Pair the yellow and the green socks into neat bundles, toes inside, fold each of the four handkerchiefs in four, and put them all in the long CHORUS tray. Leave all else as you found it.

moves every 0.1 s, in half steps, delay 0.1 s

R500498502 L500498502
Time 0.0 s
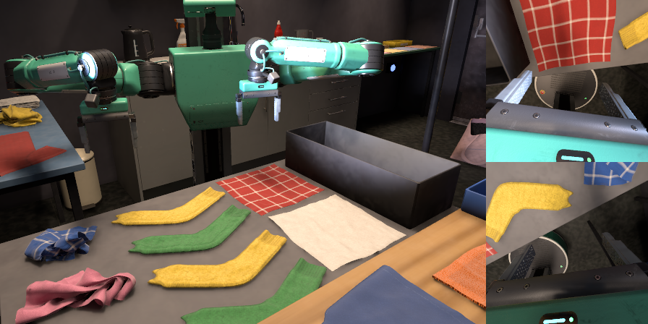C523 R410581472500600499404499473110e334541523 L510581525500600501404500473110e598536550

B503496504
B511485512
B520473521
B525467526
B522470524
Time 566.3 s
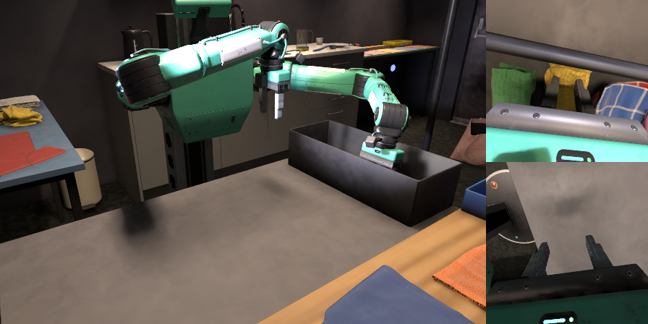C523 R518568502500600501556500417060e444531449 L593623487486599491444500583024e613564584

hold
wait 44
L503500504502502498500
L507500507505502493500
L512500512508500488500
L517500513510500486500
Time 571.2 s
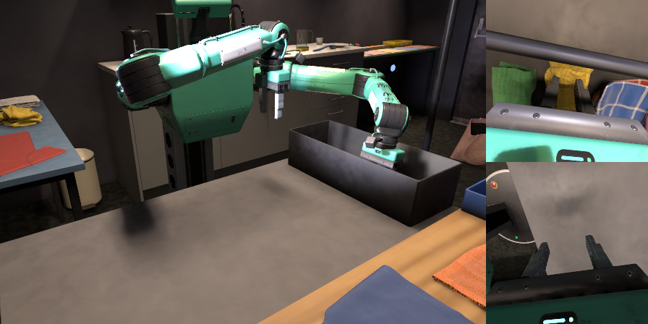C523 R518568502500600501556500417060e444531449 L594623487489599493445500583024e613563584

L519500515509500484500e499486492
L519498515509500484500e498484490
L519496515510500486500
L517498515508500488500
L517500513506500491500
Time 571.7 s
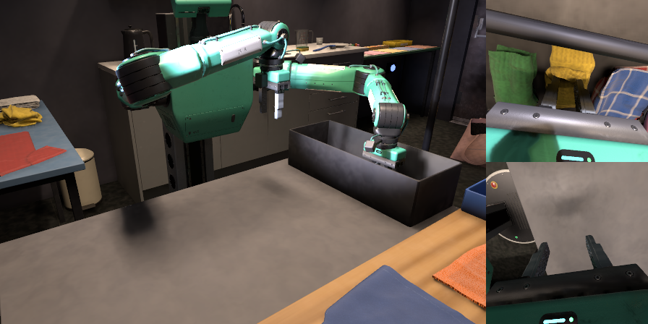C523 R518568502500600501556500417060e444531449 L600623491501600501444500583024e612560583

L514500512505500493500
L510498508505500495500
L505498507503500495500
hold
L500498502
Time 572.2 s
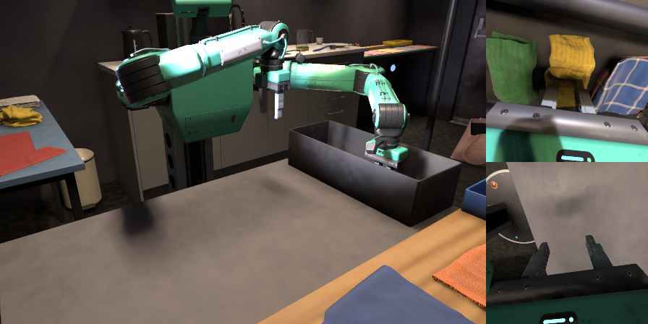C523 R518568502500600501556500417060e444531449 L603623493507600505445500583024e612559583

hold
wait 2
L498490500
L496480499
L496470499498500500500
L494464499496500503500
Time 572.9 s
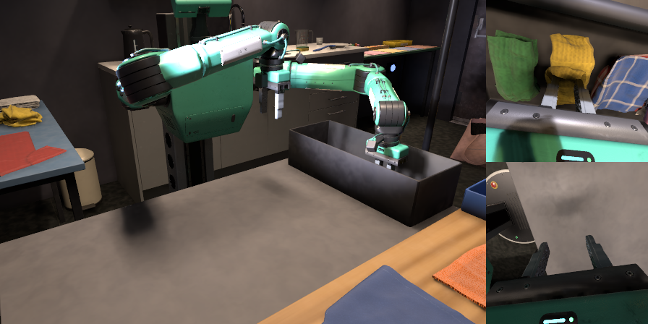C523 R518568502500600501556500417060e444531449 L603620493507600504444500583024e612558583

L491460497495498505500
L489460494495500507500
L489464494497500507500
L489470494497500505500
L489478496
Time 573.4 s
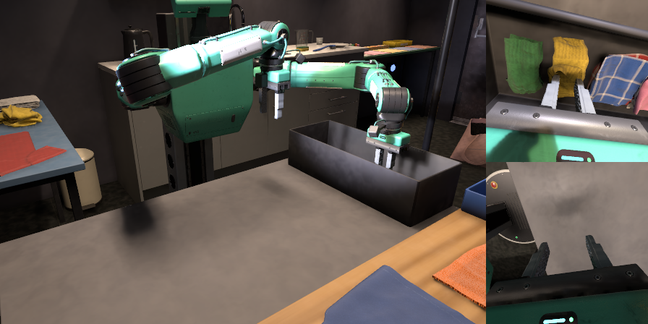C523 R518568502500600501556500417060e444531449 L601612492502600501444500583024e613556584

L491482497498500502500
hold
hold
hold
Re500502500 L505502503502500498528e499494496
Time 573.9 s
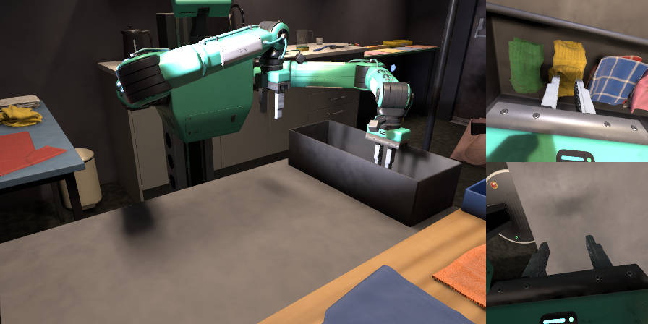C523 R518568502500600501556500417060e444531449 L600609491500600500444500583024e613555584

L511506506503500495500
L518510509506500491500
L521516513510500486500
L518520509510500486500
L513520506506500489500
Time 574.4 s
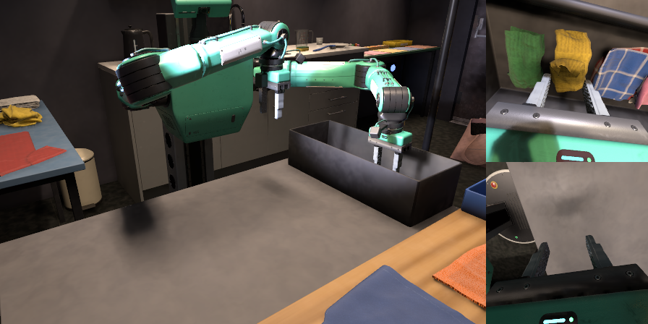C523 R518568502500600501556500417060e444531449 L604612493508600505444500583052e613554583

L507516505505500491500
L501510504503500493500
L498504502
L498500500502500500500
hold
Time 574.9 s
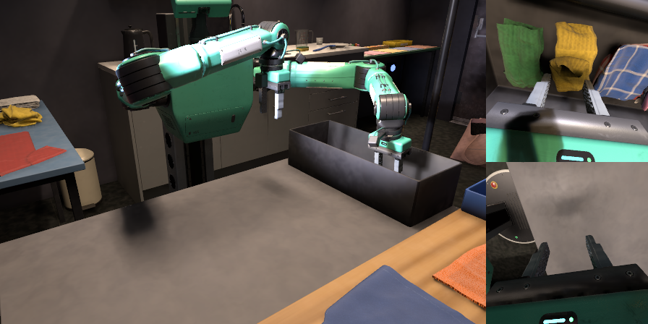C523 R518568502500600501556500417060e444531449 L606616494513599508444500583052e612555582

hold
L496502501
L496508501
L494514501500500498500
L494516499502500498500
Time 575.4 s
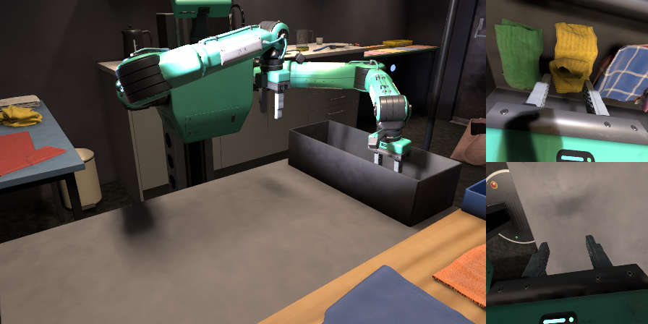C523 R518568502500600501556500417060e444531449 L606617494513599509444500583052e612556581

L494516499502500498500
L496514499
L496510501500500498500
L496506501
hold
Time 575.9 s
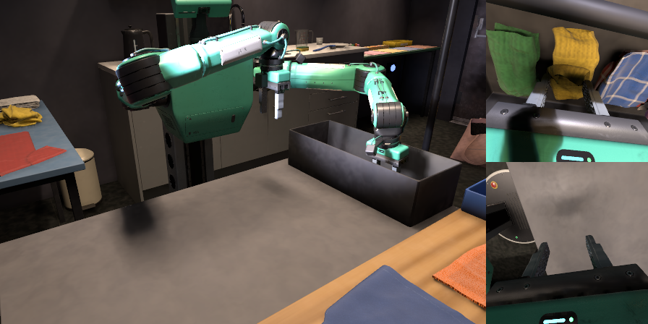C523 R518568502500600501556500417060e444531449 L605621494514598509444500583052e612557580

hold
hold
L498496500500500500490
L498496500500500500490
L498498500500500500490
L498498500500500500490
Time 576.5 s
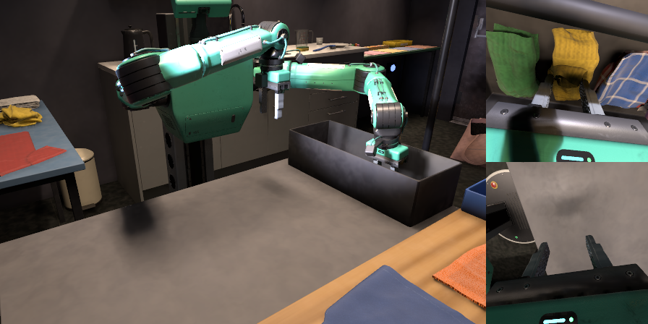C523 R518568502500600501556500417060e444531449 L605621494514599509444500583042e612558580

L498498502500500500490
L498496502500500500490
L498498500500500500490
L496498501500500498490
L496498501500500498490
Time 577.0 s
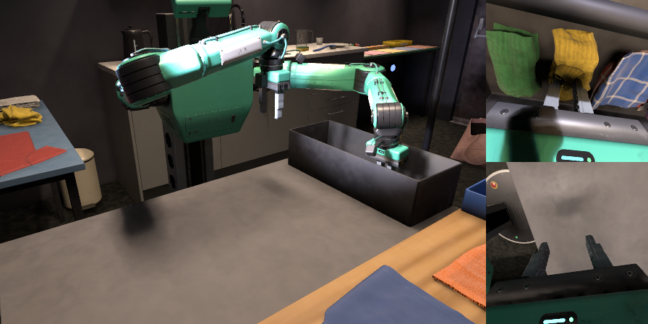C523 R518568502500600501556500417060e444531449 L605621494514599510444500583013e612558580

L498496500500500500494
L498498500500500500495
L498498500
hold
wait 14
L498498500500500500539
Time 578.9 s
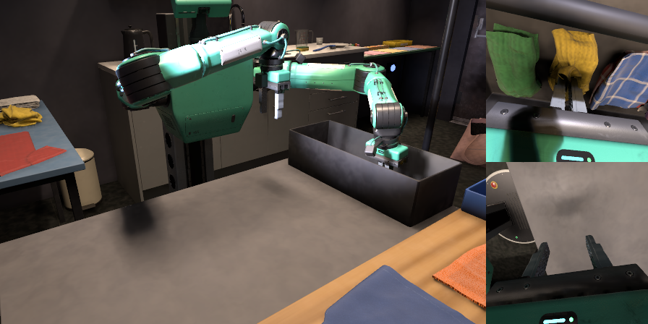C523 R518568502500600501556500417060e444531449 L605621494515598509444500583007e612558580

hold
hold
hold
hold
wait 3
L498486500498498502500
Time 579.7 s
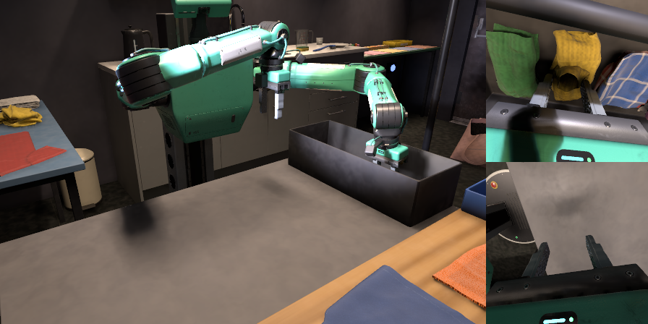C523 R518568502500600501556500417060e444531449 L605621494515598509444500583046e612558580

L498476502497496505500
L498468502495490507500
Re500500500 L496466503495484507500e501486506
L498468500495474507500
L498476500495468507500
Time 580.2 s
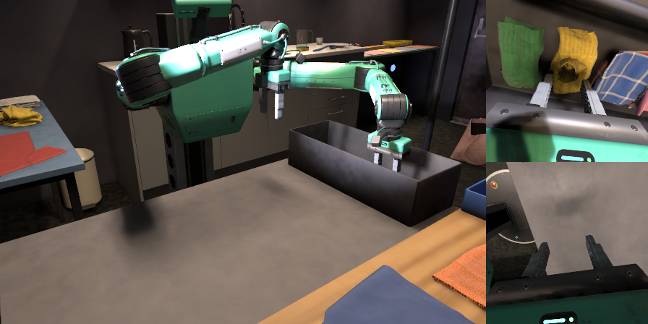C523 R518568502500600500556500417060e444531449 L605615494508599507435500576046e612555582

L500484502493464507500
L501488504495464505500
L498490502494464503500
L498492500496464501500
L498496500496462501500
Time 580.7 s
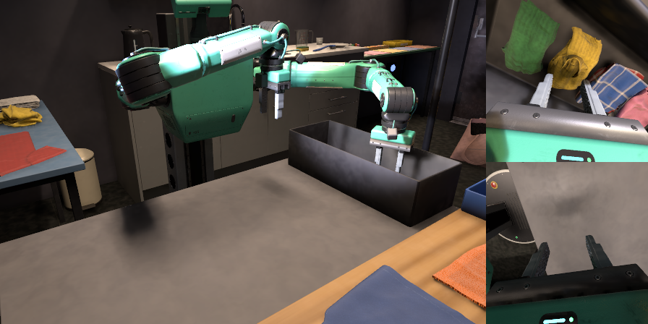C523 R518568502500600501556500417060e444531449 L605612494503600504416500554046e613556585

L498496502498462502500
L498496502498464502500e500500500
L500496502496464501500
L500496502496462501500
L498498502498462500500
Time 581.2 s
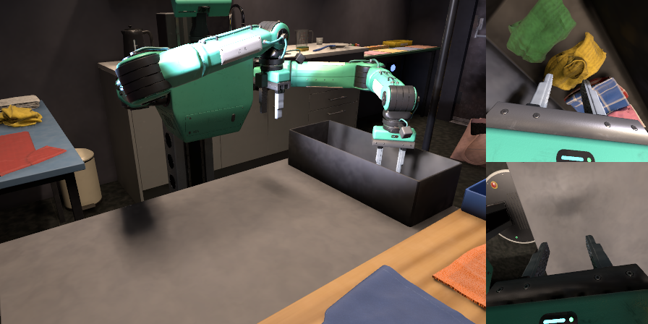C523 R518568502500600501556500417060e444530449 L605612494501600502403500523046e613556586

L500496500498464500500
L498496500498464500500
Re500504500 L500498502498464500500e500496500
L498500502500464500500
L500498502500462500500
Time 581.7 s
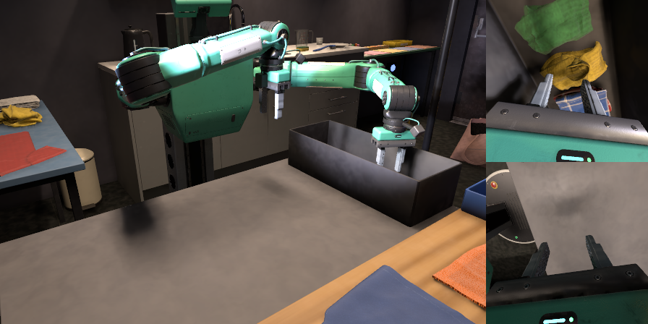C523 R518568502500600501556500417060e444531449 L606612495500600500401500490046e614556587

L498500502500462500500
L500502502500462500500
L498502502500464500500
L498502500500468500500
L498500500500472500500
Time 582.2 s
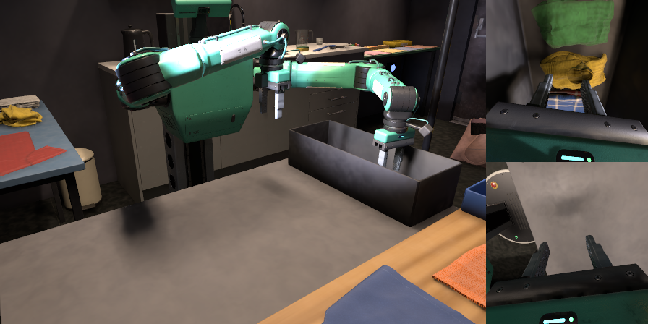C523 R518568502500600501556500417060e444531449 L606612495500600500410500457046e614556588

L500500500500478500500
L500498502500484500500
L498498502
hold
hold
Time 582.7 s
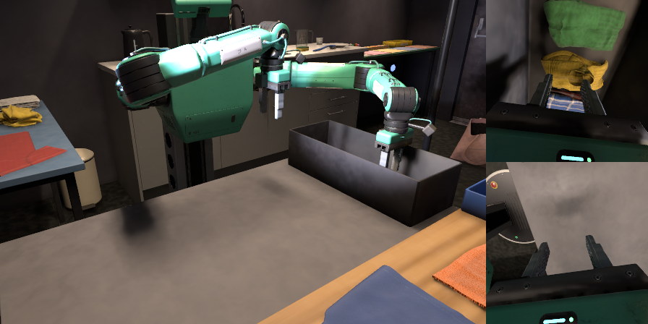C523 R518568502500600501556500417060e444531449 L606613495500600500417500444046e614557588

L498498500
L498498500500500498462
L500500502502500498500
L502500502501500496500
L505502503503500493500
L507506503505500493500
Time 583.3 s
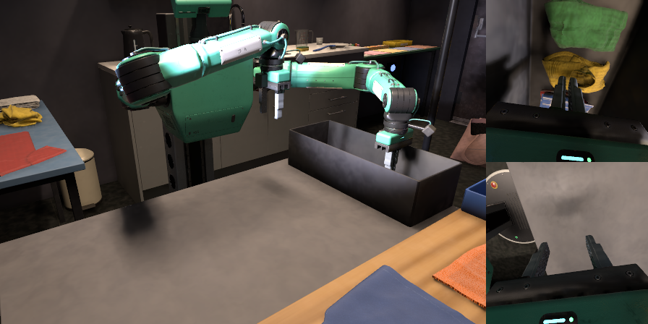C523 R518568502500600501556500417060e444531449 L607613495502600501417502444005e614557588

L505508503505500493500e500496488
L505510503e500498490
L502508502501500496500e499498492
L500506502501500496500
L498504500502500498500
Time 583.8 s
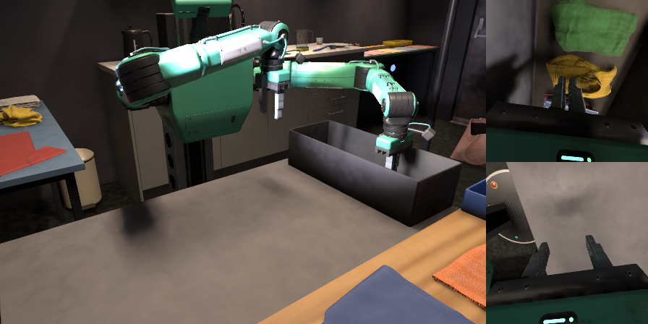C523 R518568502500600501556500417060e444531449 L609616496507600504417508445005e613556586

L498504502
hold
hold
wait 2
L498502500
L498506500
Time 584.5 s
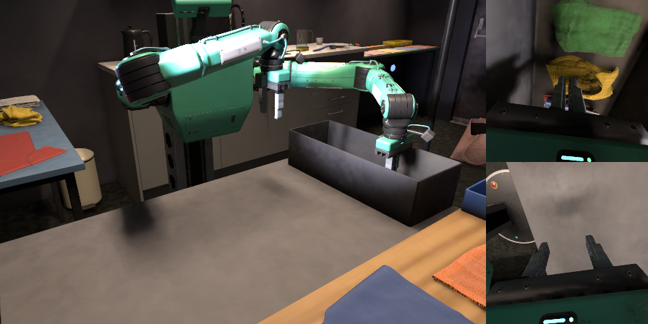C523 R518568502500600501556500417060e444531449 L609617496507600504417508445005e613557586

L498510500502500498500
L498508500
L496508501
L498508500
L498510500
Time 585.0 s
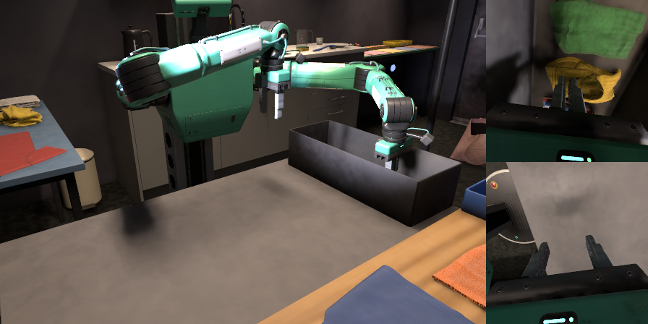C523 R518568502500600501556500417060e444531449 L609620496508600505417509445005e613557586

L498510500
L496510501
L496508501500498500500
L498508500
L498510500
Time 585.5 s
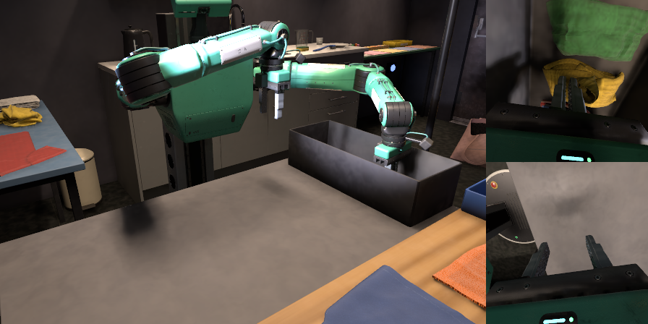C523 R518568502500600501556500417060e444531449 L609623496508600505417509444005e613559586

L498510500
L498508500
L498506500
hold
L498498500
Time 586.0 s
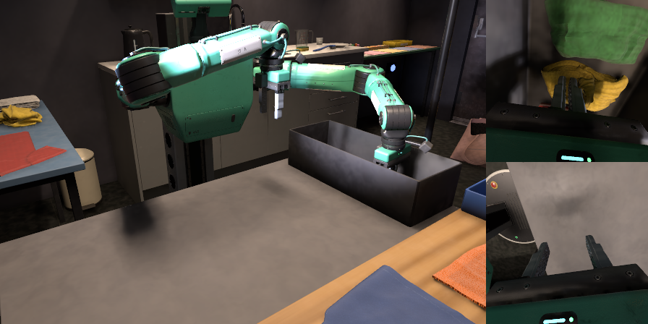C523 R518568502500600500556500417060e444531449 L609625496508600505418509444005e613560585

hold
hold
hold
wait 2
L491498497495500505530
L486498492492502512500
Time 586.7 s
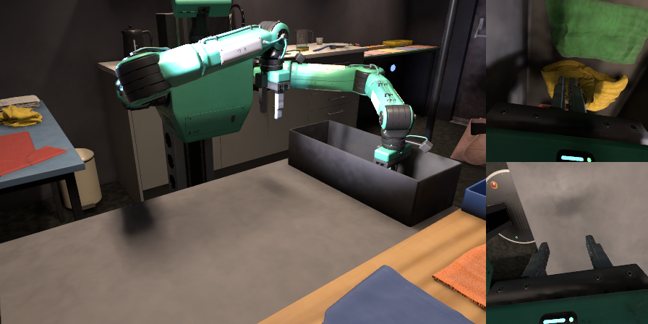C523 R518568502500600501556500417060e444531449 L609625496507600505418509444005e613560585

L482498491491502516500
L484498491490500514500
L489498494494500509500
hold
hold
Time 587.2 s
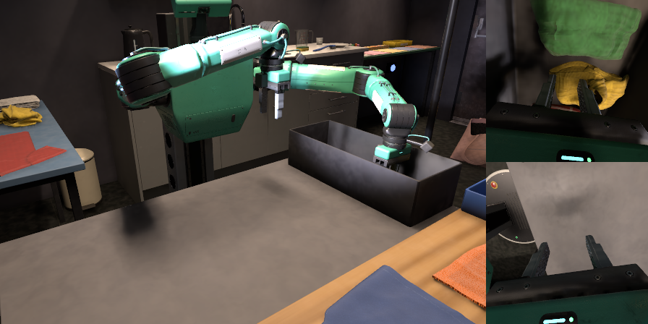C523 R518568502500600501556500417060e444531449 L606624494496600498417496444035e613562588

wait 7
L501496504501500496500
L505496505506500489500
L510494508509500484500
L512494510513500479500
L517492513513498479500
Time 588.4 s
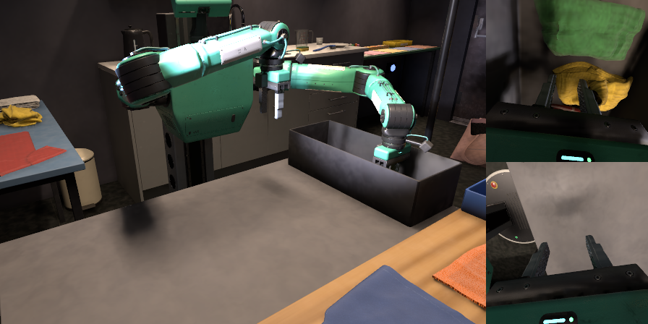C523 R518568502500600501556500417060e444531449 L607624495503600502417503444035e613561586

L517494513515498479500
L515492514513500483500
L512492510510500486500
L508494509506500491500
L505496507505500493500
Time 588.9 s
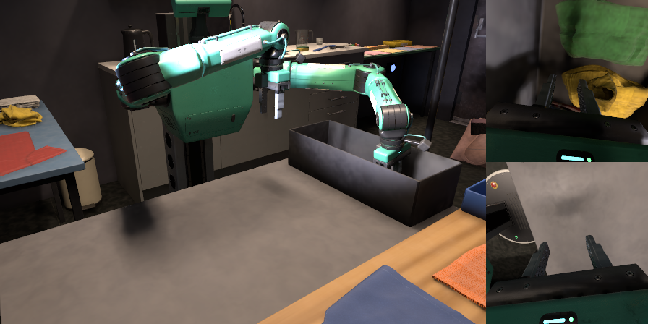C523 R518568502500600501556500417060e444531449 L611623498518598512419522445035e613558583

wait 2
L498498500
hold
L498496500
L498488500
L498480500
